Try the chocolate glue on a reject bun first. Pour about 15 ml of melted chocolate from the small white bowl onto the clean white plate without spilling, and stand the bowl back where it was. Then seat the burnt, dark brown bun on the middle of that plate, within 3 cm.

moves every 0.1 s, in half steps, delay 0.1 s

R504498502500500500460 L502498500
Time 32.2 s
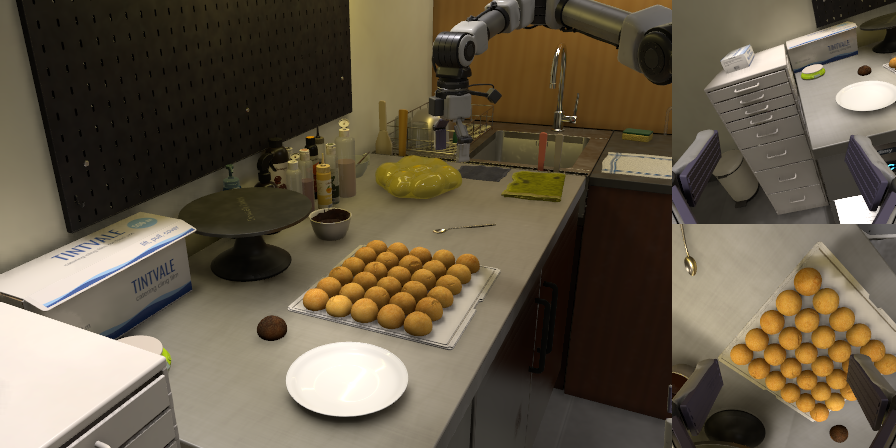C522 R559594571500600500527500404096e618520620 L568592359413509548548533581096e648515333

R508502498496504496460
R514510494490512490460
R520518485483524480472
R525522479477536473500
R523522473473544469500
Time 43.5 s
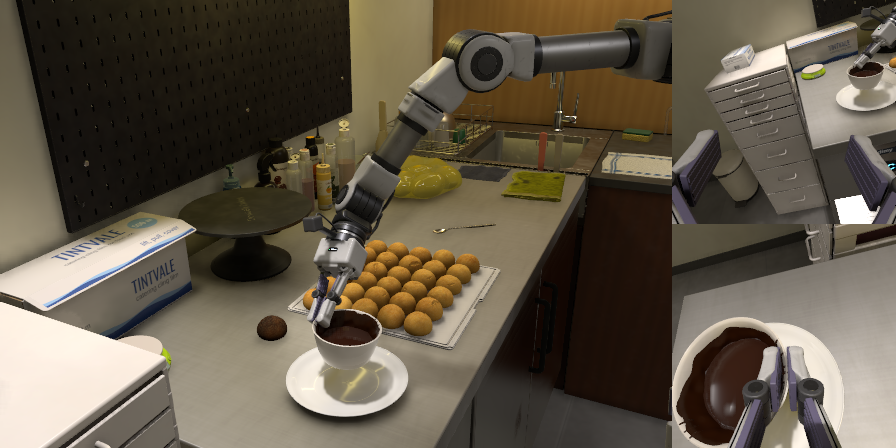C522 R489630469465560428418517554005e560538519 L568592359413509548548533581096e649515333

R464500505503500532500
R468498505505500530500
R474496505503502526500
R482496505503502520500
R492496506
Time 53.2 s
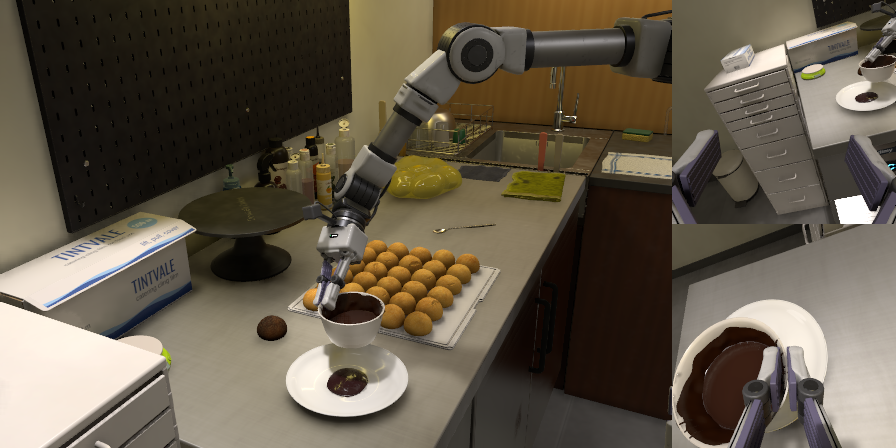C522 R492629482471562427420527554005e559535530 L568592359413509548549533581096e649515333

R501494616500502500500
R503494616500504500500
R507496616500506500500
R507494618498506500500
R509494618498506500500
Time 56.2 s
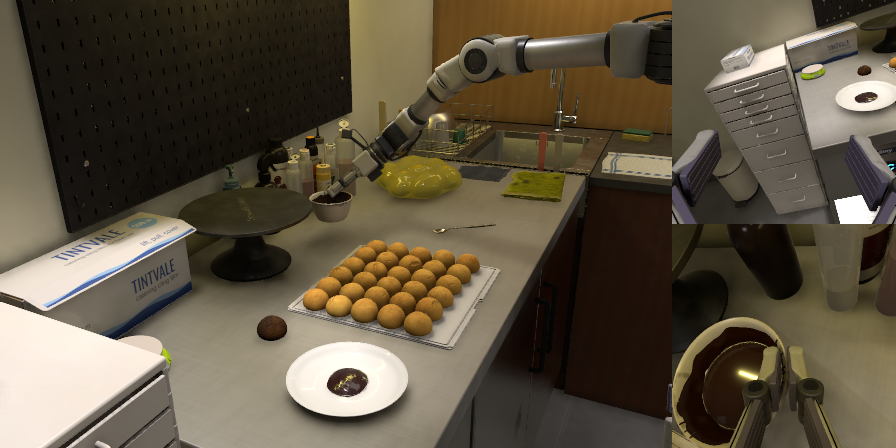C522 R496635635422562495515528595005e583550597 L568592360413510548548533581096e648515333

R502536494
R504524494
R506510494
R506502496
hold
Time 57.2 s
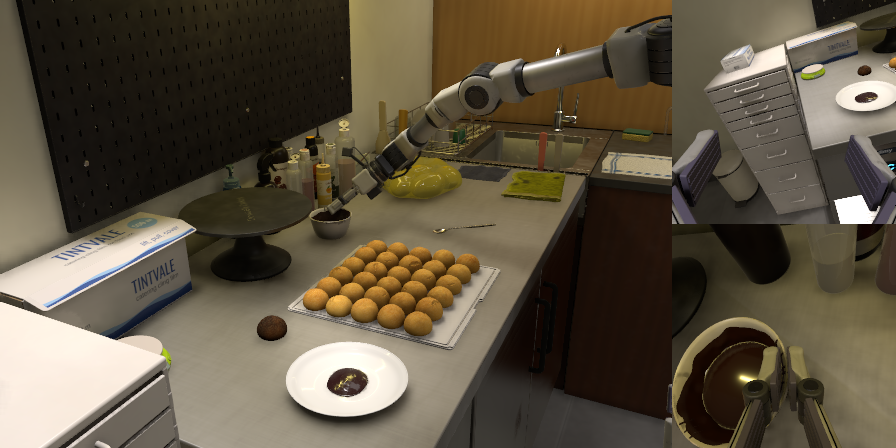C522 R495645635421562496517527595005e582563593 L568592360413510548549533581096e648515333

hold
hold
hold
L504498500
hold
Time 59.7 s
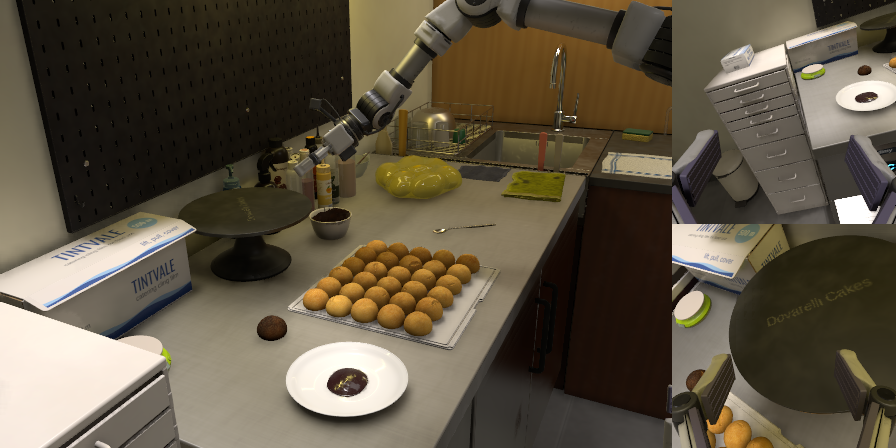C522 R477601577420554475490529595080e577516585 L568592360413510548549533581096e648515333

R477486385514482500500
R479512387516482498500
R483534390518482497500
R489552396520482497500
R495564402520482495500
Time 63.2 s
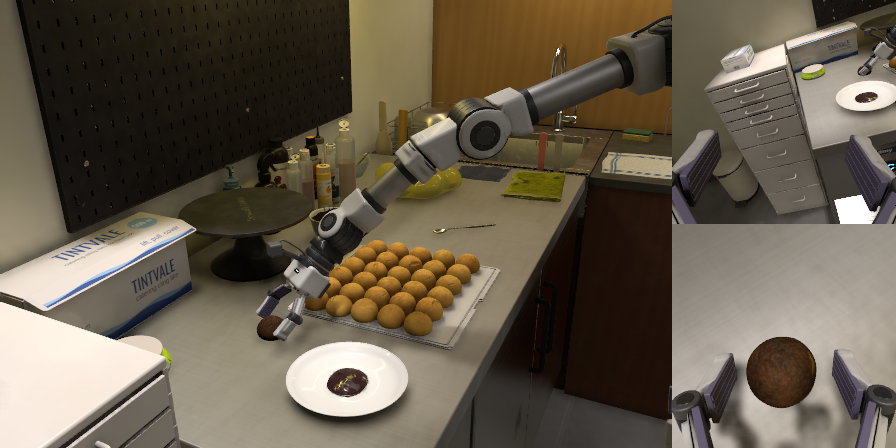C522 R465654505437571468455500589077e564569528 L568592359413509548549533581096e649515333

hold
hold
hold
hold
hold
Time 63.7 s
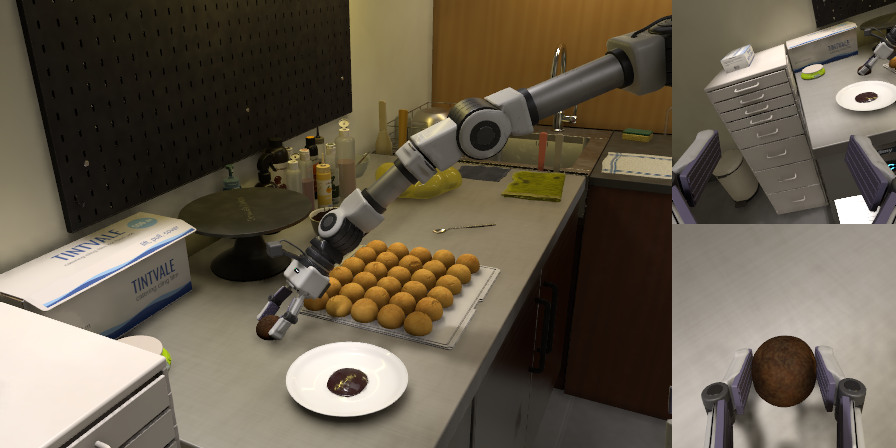C522 R465654505437571468455500589050e564569528 L568592359413509548549533581096e649515333

hold
hold
hold
hold
hold
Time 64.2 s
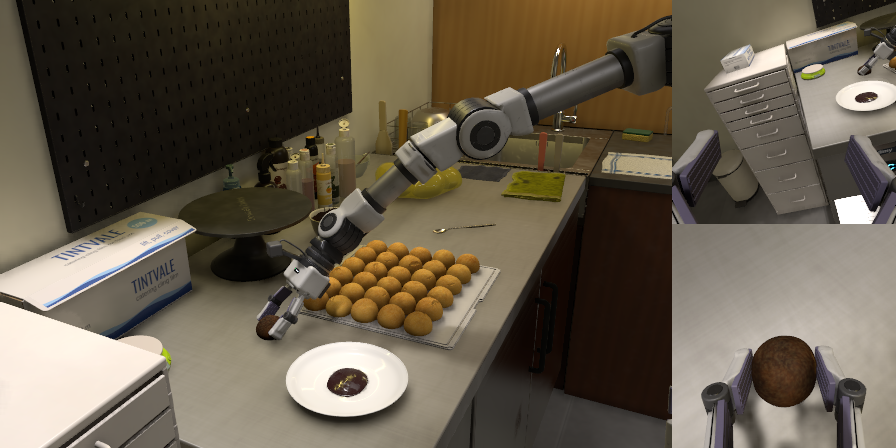C522 R465654505437571468455500589050e564569528 L568592359413509548549533581096e649515333

hold
hold
hold
hold
hold
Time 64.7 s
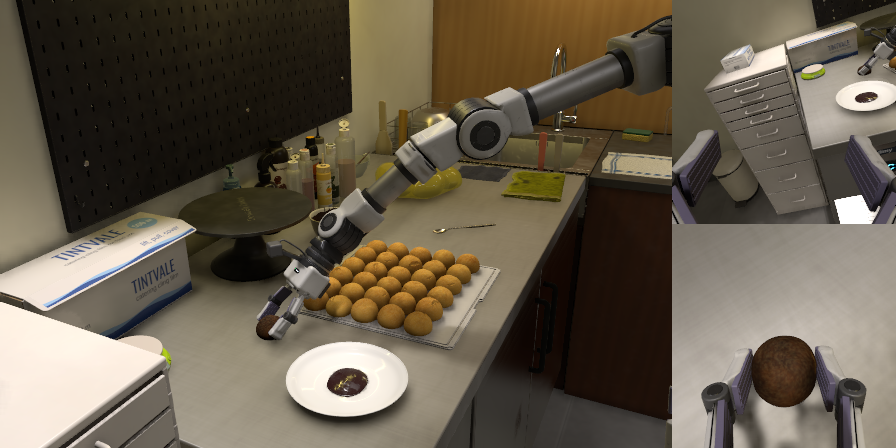C522 R465654505437571468455500589050e564569528 L568592359413509548549533581096e649515333

hold
hold
hold
hold
hold
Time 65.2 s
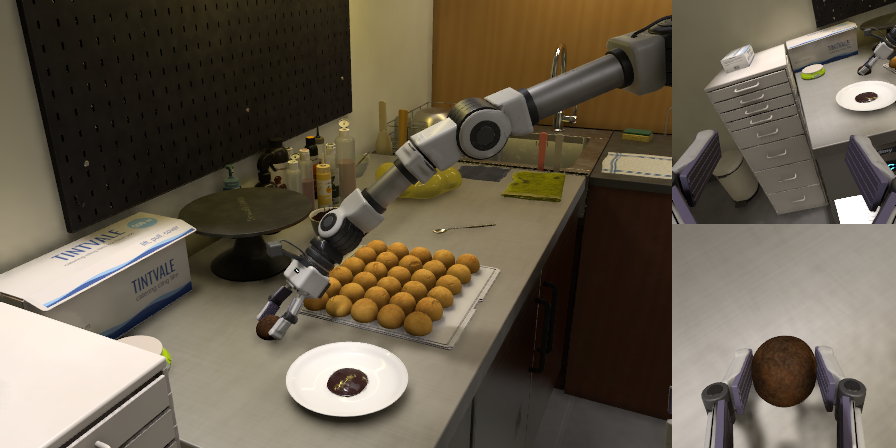C522 R465654505437571468455500589050e564569528 L568592359413509548549533581096e649515333

hold
hold
hold
hold
hold
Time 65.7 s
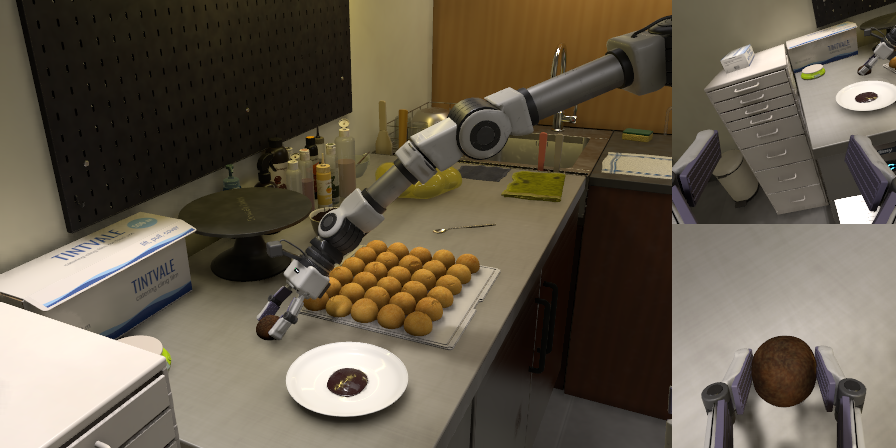C522 R465654505437571468455500589050e564569528 L568592359413509548549533581096e649515333

hold
hold
hold
hold
hold
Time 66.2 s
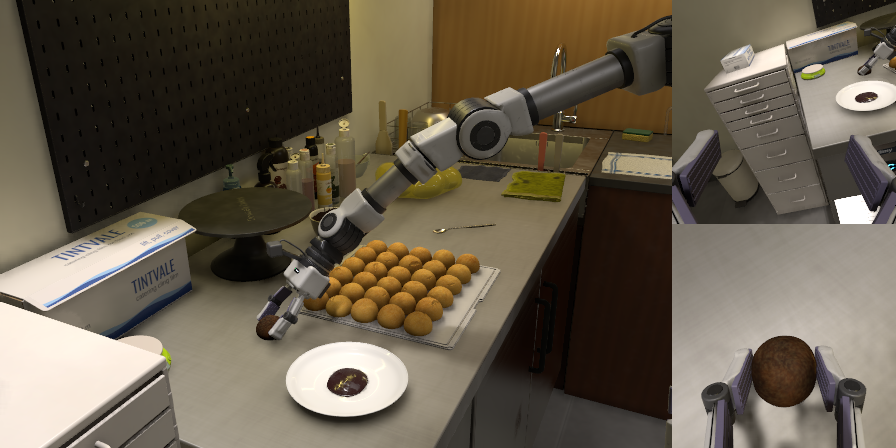C522 R465654505437571468455500589050e564569528 L568592359413509548549533581096e649515333

hold
hold
hold
hold
hold
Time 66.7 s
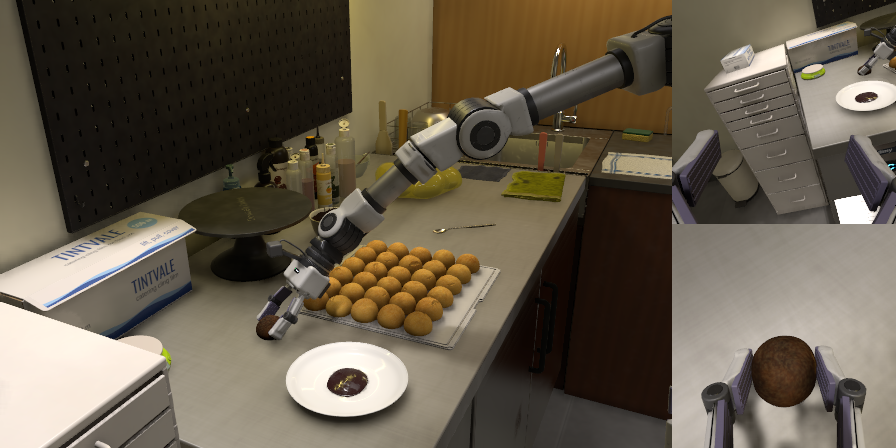C522 R465654505437571468455500589050e564569528 L568592359413509548549533581096e649515333

hold
hold
hold
hold
hold
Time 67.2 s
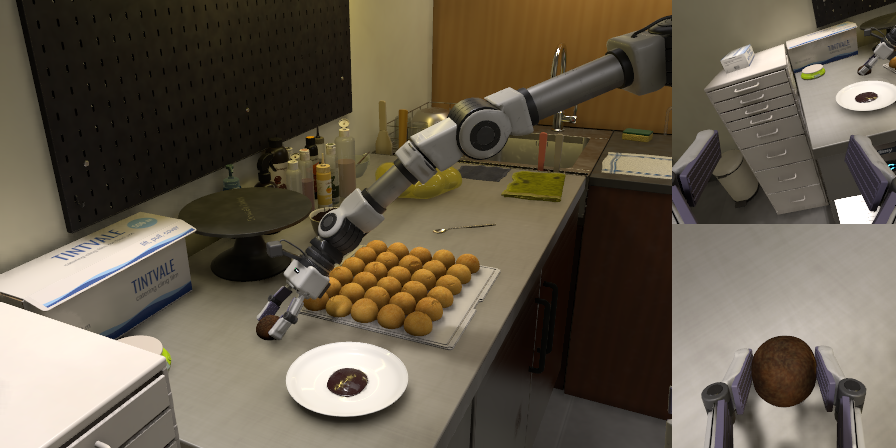C522 R465654505437571468455500589050e564569528 L568592359413509548549533581096e649515333

hold
hold
hold
hold
hold
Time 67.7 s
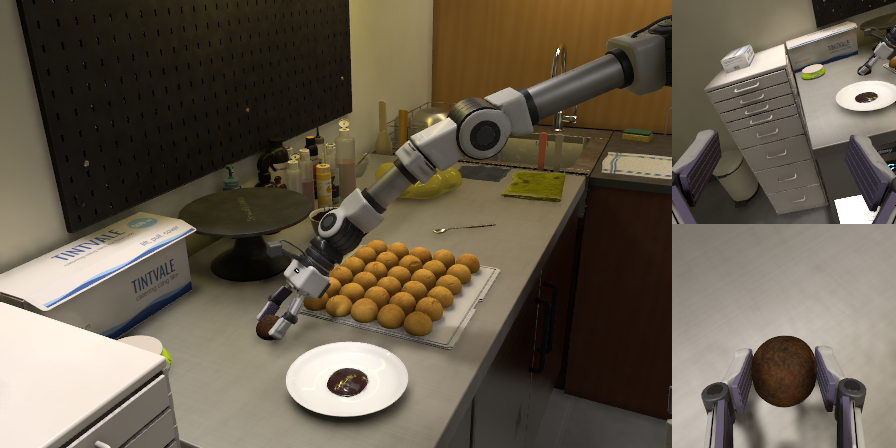C522 R465654505437571468455500589050e564569528 L568592359413509548549533581096e649515333

hold
R508492502
R508476504
R512456502
R526438491498496500500
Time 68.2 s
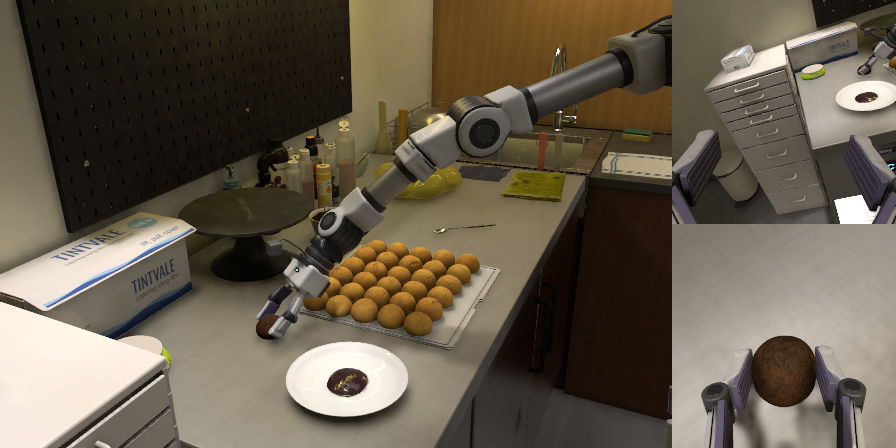C522 R465653505437571468455500589050e563566527 L568592359413509548549533581096e649515333

R543434471498492498500
R558452442498488496500
R566474416498484496500
R569492404498482498500
R571500402498482498500
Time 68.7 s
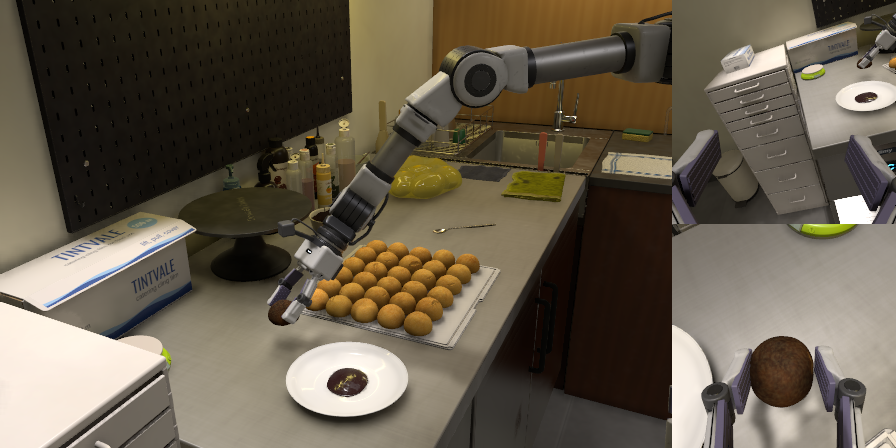C522 R472641497440571463450502586050e560544523 L568592359413509548548533581096e649515333

R575502404498482498500
R577500410498482500500
R578498418500482502500
R576498428502484502500
R562498444502486502500
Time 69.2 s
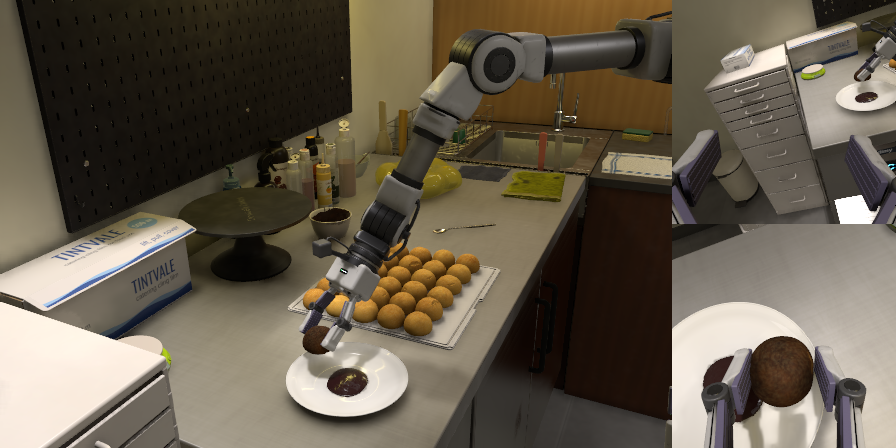C522 R491641472446571454437502577050e563536509 L568592359413509548549533581096e649515333

R547500465502490502500
R526500483
hold
hold
hold
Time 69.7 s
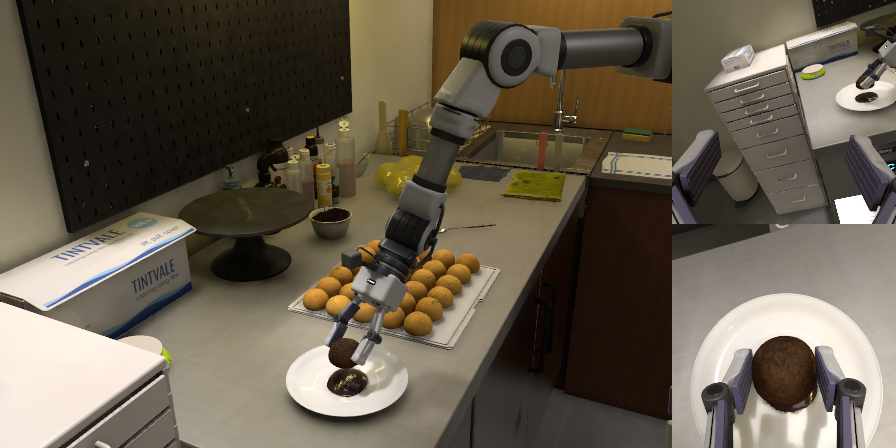C522 R500641463448571452432500573050e565533502 L568592359413509548548533581096e649515333

hold
R504516502
R502534502
R500544504
R500540504
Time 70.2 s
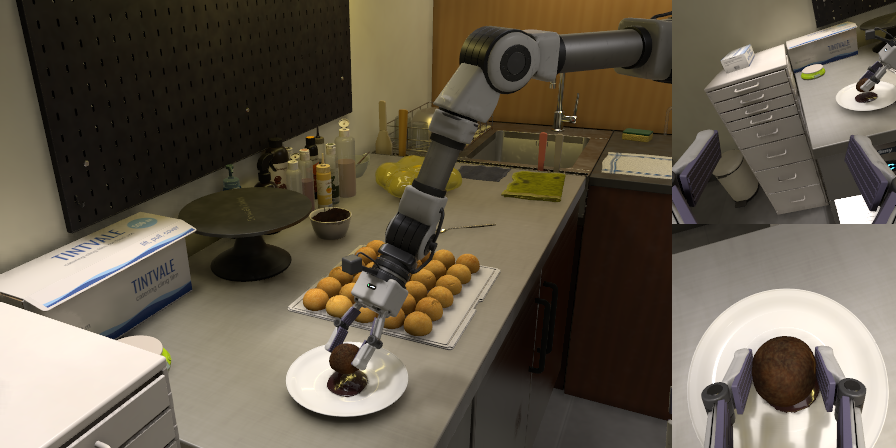C522 R500644463448571451431500573050e565537503 L568592359413509548548533581096e649515333

R502532504
R502522502
hold
hold
R504498504
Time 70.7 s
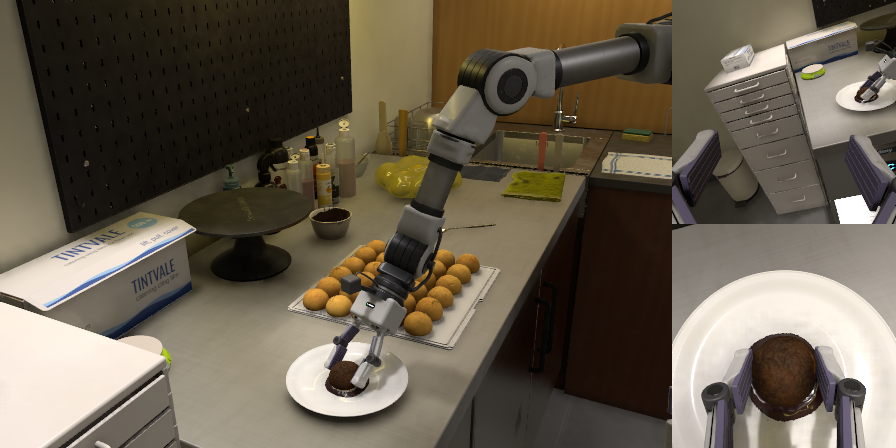C522 R500652463448571451432500573050e565544503 L568592359413509548549533581096e649515333

hold
hold
R502498502
hold
hold
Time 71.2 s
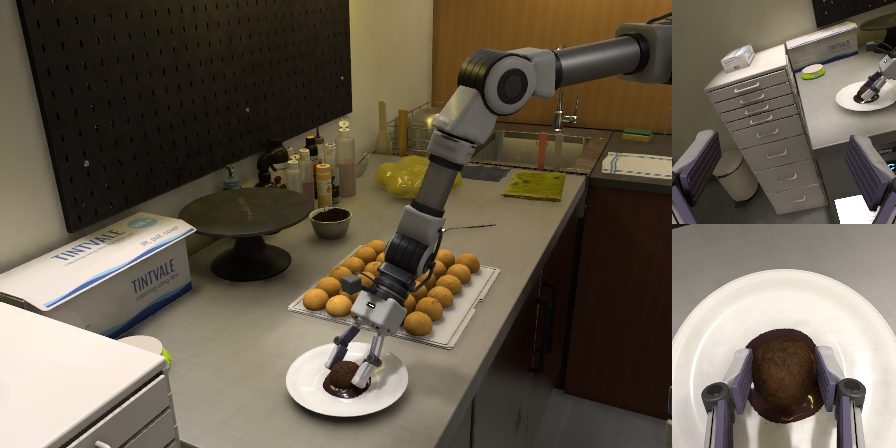C522 R500652463448571451432500573050e565544503 L568592359413509548549533581096e649515333

R504498502500500500524
hold
hold
hold
R502494504
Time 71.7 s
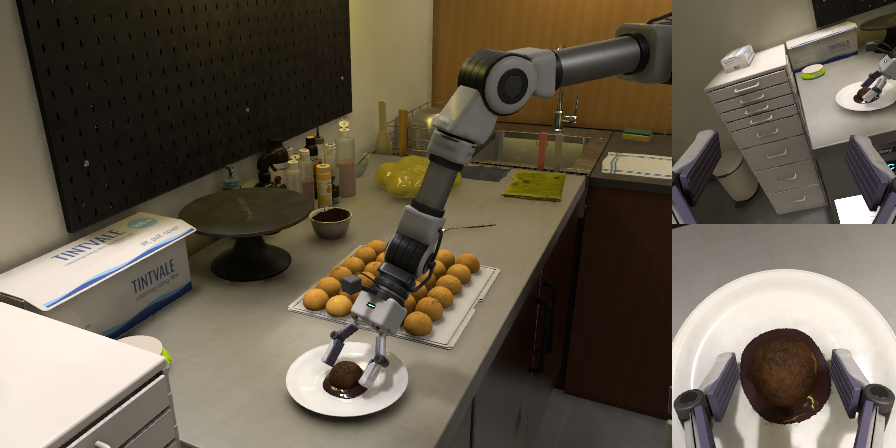C522 R500652463448571452432500573074e565544503 L568592359413509548549533581096e649515333

R506478506
R510454510
R518428515
R527410523
R533406531
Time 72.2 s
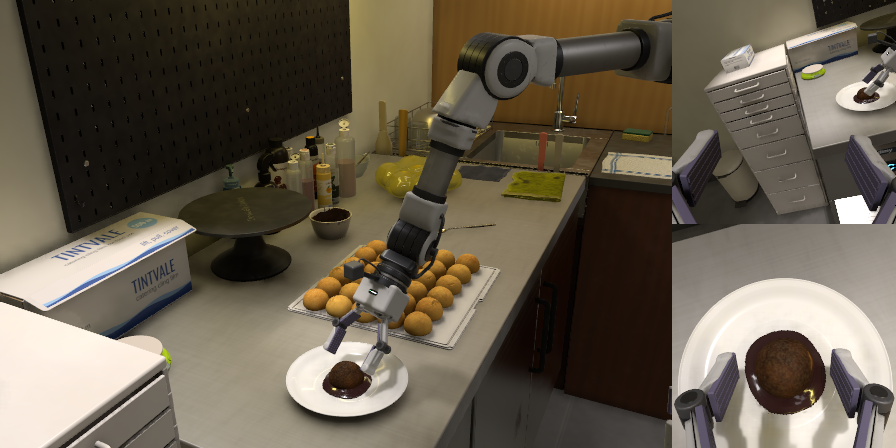C522 R501646464448571452432500573074e565536503 L568592359413509548549533581096e649515333

R535412533
R531432529
R523450521
R512476514
R506492506
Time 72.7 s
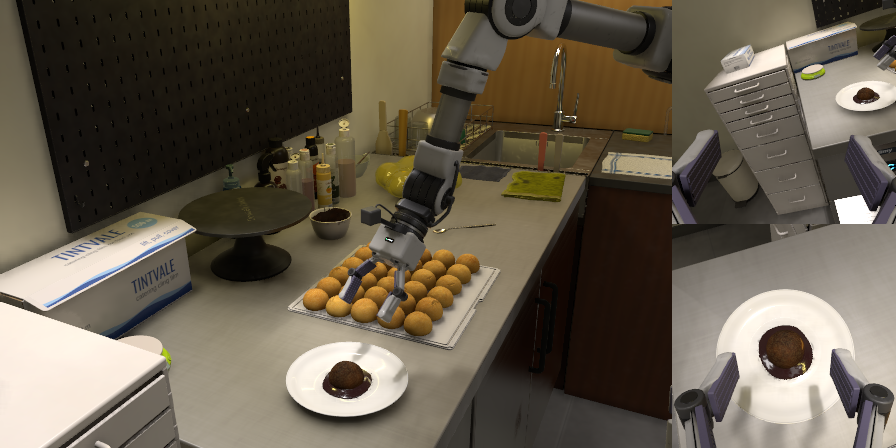C522 R509625471448571452432500573074e567514506 L568592359413509548549533581096e648515333

R502498502
hold
hold
hold
hold
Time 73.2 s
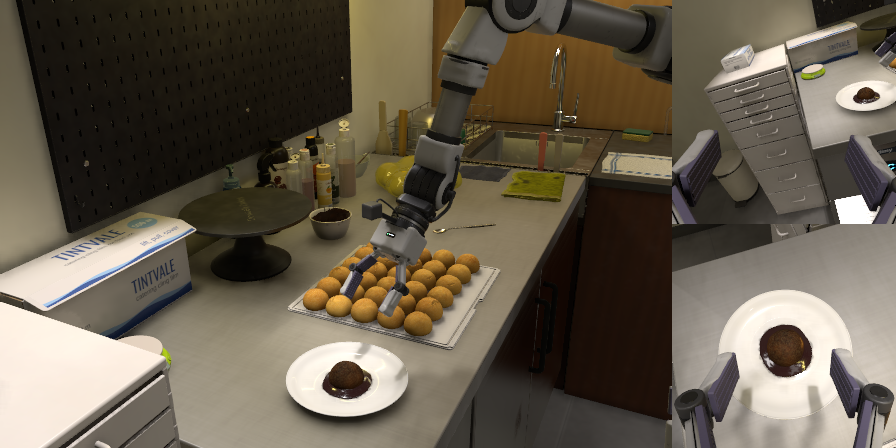C522 R509624471448571452432500573074e567513507 L568592359413509548549533581096e648515333

hold
R500500504
hold
hold
hold
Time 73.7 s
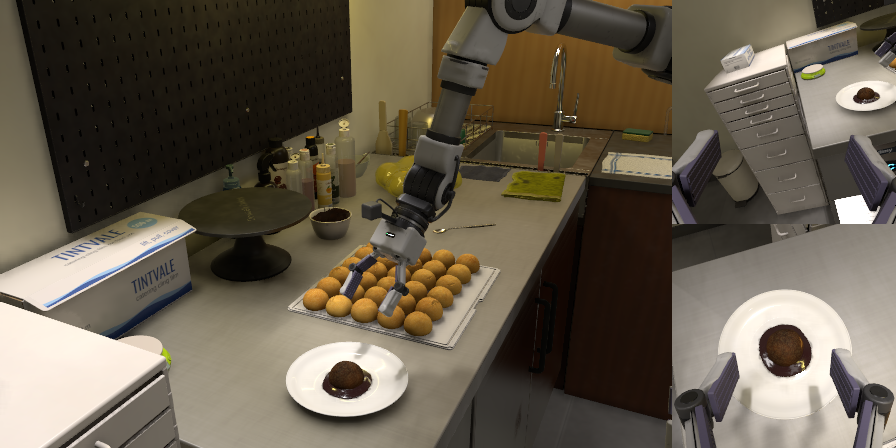C522 R509625472448571452432500573074e567513507 L568592359413509548549533581096e649515333

hold
hold
hold
hold
hold
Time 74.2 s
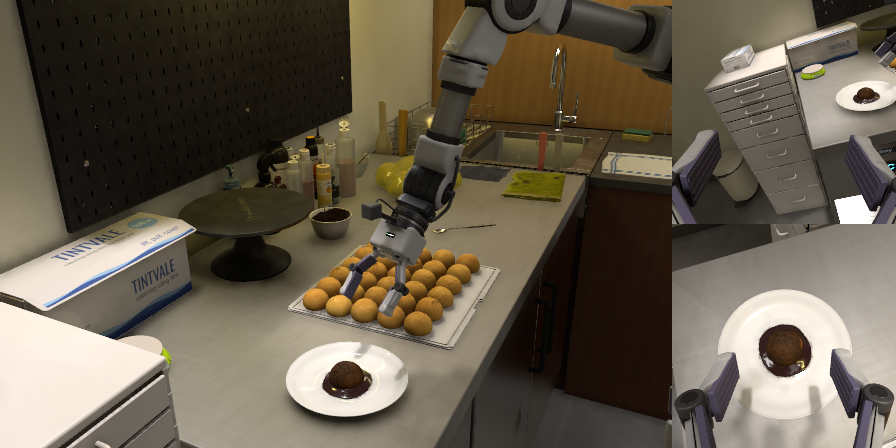C522 R509625472448571452432500573074e567513507 L568592359413509548549533581096e649515333

hold
hold
hold
hold
hold
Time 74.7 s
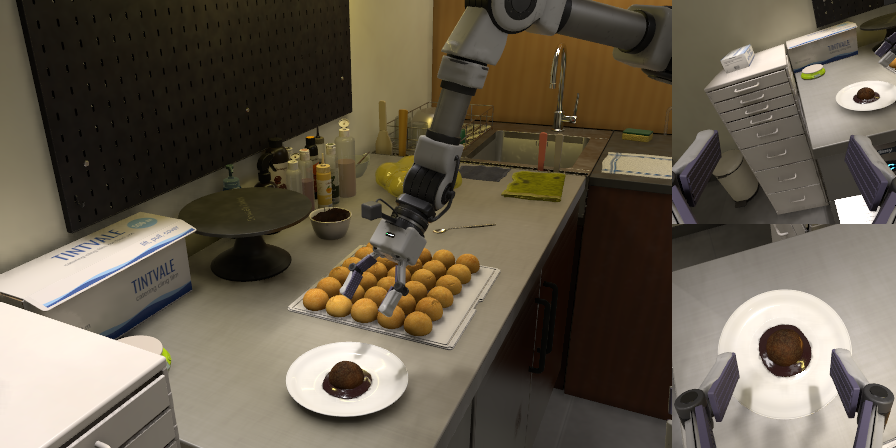C522 R509625472448571452432500573074e567513507 L568592359413509548549533581096e649515333

hold
hold
hold
hold
hold
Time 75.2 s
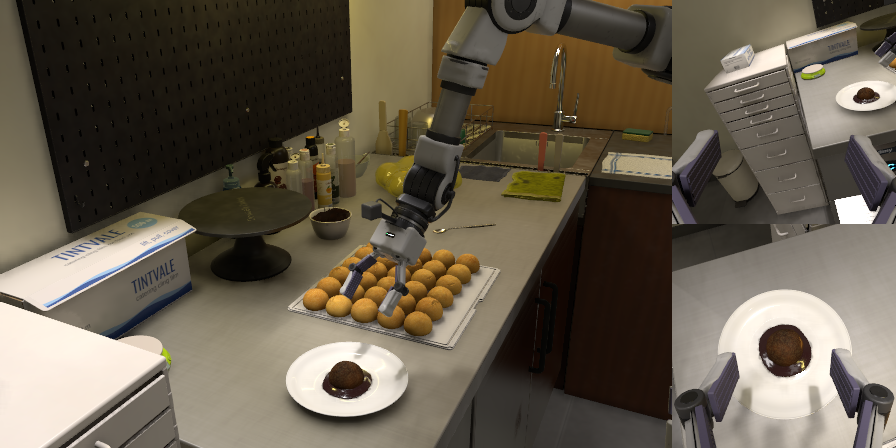C522 R509625472448571452432500573074e567513507 L568592359413509548549533581096e649515333

done
